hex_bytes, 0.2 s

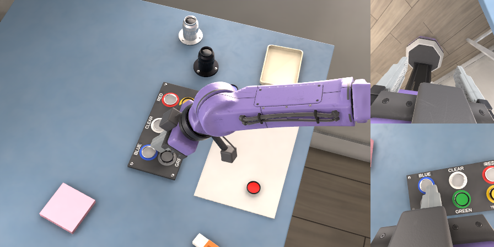R -60 1049 637, -53 83 17, 30 0 95, 0. L 360 905 367, 0 100 0, -36 0 93, 94. Camera 1077, -1 84 55, 100 1 0

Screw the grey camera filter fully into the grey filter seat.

7A18117998018007FFFF88027FE8008008007FF000
